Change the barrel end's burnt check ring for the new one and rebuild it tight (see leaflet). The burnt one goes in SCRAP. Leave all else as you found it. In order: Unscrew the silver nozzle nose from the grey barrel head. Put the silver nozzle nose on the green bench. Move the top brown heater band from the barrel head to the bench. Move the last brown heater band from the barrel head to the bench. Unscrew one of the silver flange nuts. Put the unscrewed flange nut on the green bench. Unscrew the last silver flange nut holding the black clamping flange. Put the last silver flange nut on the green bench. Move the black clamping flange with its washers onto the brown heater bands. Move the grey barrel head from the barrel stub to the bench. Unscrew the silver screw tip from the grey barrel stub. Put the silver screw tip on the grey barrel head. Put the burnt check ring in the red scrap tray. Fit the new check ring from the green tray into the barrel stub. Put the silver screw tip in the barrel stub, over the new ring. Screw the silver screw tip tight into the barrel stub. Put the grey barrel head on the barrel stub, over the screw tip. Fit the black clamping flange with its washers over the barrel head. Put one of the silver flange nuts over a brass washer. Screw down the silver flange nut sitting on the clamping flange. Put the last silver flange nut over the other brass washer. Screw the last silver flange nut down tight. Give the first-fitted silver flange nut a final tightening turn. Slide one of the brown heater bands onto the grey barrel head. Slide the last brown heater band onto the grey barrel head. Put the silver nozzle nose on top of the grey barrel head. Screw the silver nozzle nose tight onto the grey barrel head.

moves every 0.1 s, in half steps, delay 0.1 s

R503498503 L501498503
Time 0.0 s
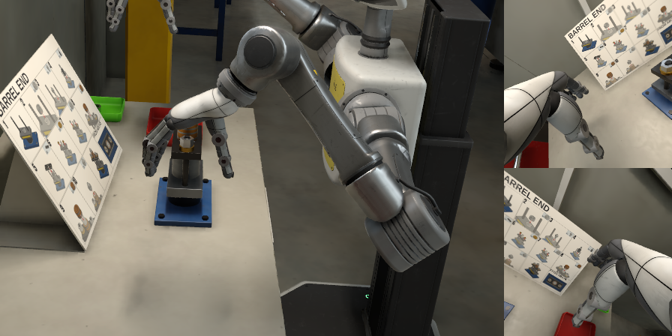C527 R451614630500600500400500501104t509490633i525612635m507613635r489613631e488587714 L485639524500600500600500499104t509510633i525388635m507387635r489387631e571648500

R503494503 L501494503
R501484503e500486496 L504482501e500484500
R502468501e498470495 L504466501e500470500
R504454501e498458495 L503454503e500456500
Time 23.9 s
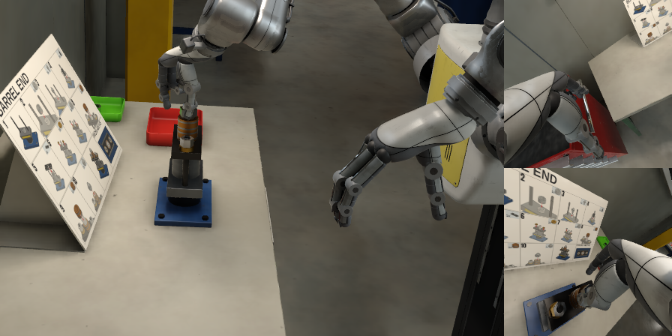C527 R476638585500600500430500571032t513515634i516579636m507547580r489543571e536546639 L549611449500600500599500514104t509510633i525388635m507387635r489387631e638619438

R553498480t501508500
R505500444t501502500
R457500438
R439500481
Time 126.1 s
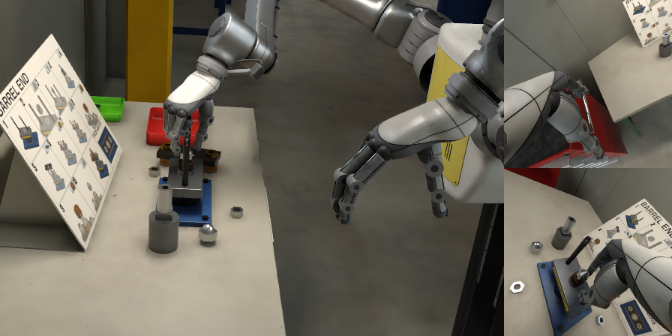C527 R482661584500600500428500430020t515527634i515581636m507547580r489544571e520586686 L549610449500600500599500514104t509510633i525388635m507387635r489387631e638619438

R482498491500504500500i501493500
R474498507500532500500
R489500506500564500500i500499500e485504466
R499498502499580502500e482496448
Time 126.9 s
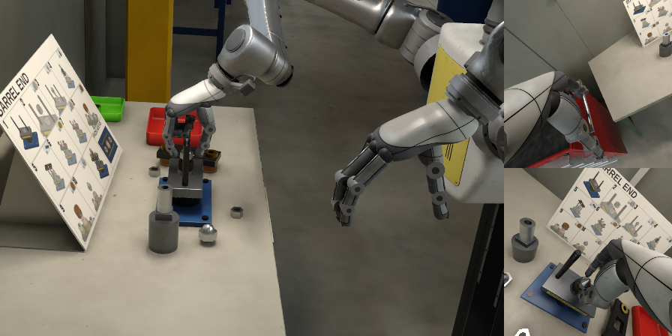C527 R479661583500600499400500506018t515526634i517574635m507547580r489544571e515585669 L549611449500600500599500514104t509510633i525388635m507387635r489387631e638619438

R503500503502546501500
R503500503502524501500t501504500i500495500
R502500501502508501500t501505500i500495500
Rt501505500i500495500
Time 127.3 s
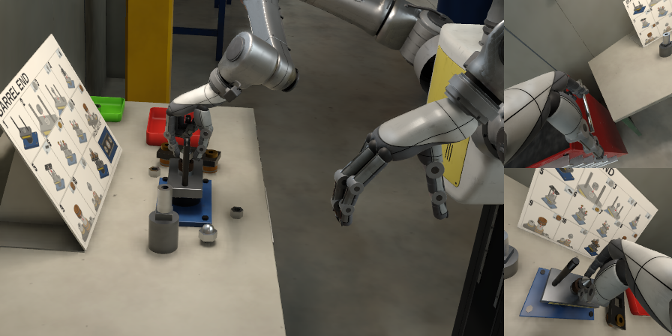C527 R479661583500600500404500527011t515531634i517568636m507547580r489544571e514585662 L549611449500600500599500514104t509510633i525388635m507387635r489387631e638619438

Ri500499500
Rt500504499i501495499
Rt501511496i502487495m500500497r500500498
Rt502519493i504479492r500500497
R501498503500496500500t502520493i504478492m500500496r500500497
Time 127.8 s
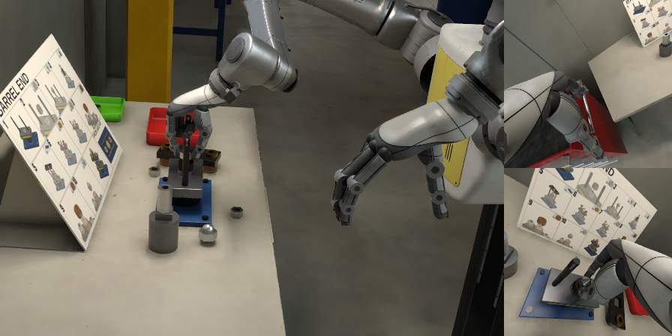C527 R479661583500600500404500527008t516533634i517566635m507548578r489544570e514585662 L549611449500600500599500514104t509510633i525388635m507387635r489387631e638619438

R502496501500468500500t501520493m500500497r500500497
R502496501500440500500t501520493m500500497r500500497e507506554
R504496501498426499500t502520493m500500497r500500497
R504496501498424499500t502520494m500500497r500500497e514510568
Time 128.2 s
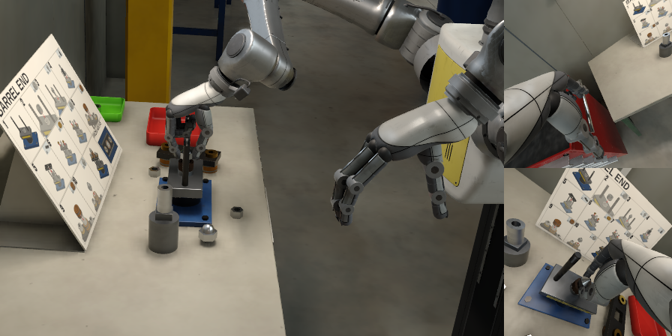C527 R479661583500600501400500491007t516533634i518566636m507548574r489544566e515586671 L549610449500600500599500514104t509510633i525388635m507387635r489387631e638619438

R502496501497422501500t502520494m500500497r500501497
R504496501497428501500t502519494m500500497r500501497
R504496501498454499500t502520493m500500497r500501497
Rt502520494m500500497r500501498
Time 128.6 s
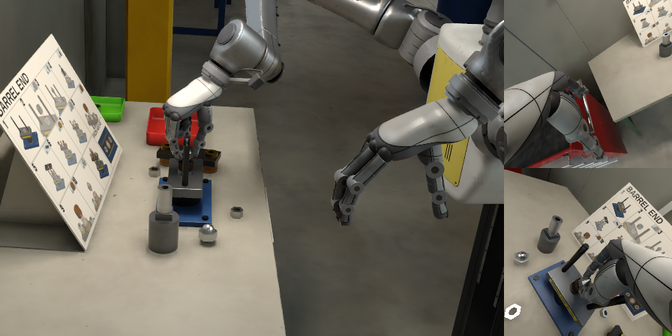C527 R479661583499600501415500447007t516533634i519566636m507548571r489545562e518588682 L549611449500600500599500514104t509510633i525388635m507387635r489387631e638619438

R501498503498498499500t503520494m500501497
R501498503t503520494r500502499
R501498503500496500500t503520493e501494498
R503498503500468500500e506490507
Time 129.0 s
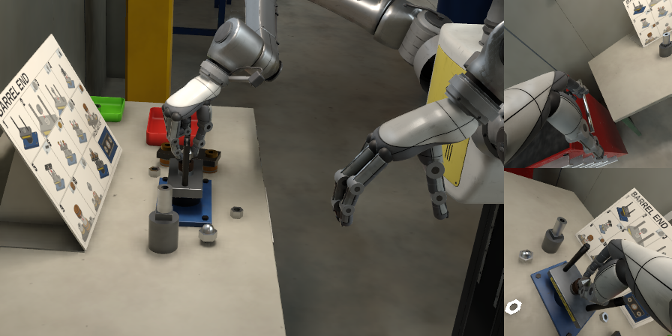C527 R479661583500600500417500445008t516533634i519566636m507549568r489547560e518587682 L549611449500600500599500514104t509510633i525388635m507387635r489387631e638619438

R504498501500440500500
R503498503498426499500
R501496503498428499500
R501494503498454499500
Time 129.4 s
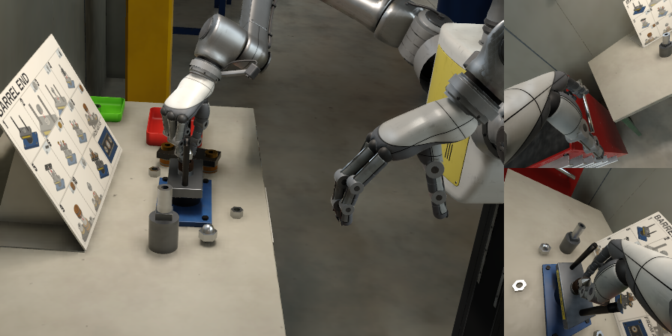C527 R479661583499600500452500412007t516534634i519566636m507549568r489547560e521584685 L549611449500600500599500514104t509510633i525388635m507387635r489387631e638619438

R504492501
R503494503
hold
hold
